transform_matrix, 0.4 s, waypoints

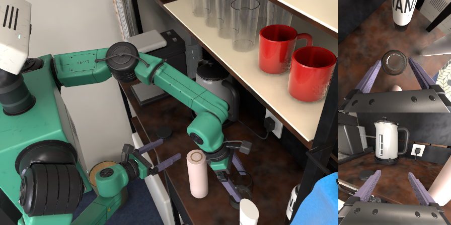R 372 54 75, 93 30 -21, 31 -95 0, 80. L 500 -177 91, 33 -27 -91, -63 -77 0, 80. Camera 196 -606 864, 21 70 -68, 91 -39 -12
right matrix: 0.200 0.307 0.930 0.372 0.061 -0.952 0.301 0.054 0.978 -0.004 -0.210 0.075; gripper: 0.080
left matrix: 0.702 -0.634 0.325 0.500 -0.575 -0.773 -0.268 -0.177 0.421 0.001 -0.907 0.091; gripper: 0.080

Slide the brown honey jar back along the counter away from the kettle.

right matrix: 0.201 0.307 0.930 0.372 0.062 -0.952 0.301 0.054 0.978 -0.003 -0.211 0.075
left matrix: 0.702 -0.634 0.324 0.495 -0.575 -0.773 -0.266 -0.172 0.419 0.001 -0.908 0.106
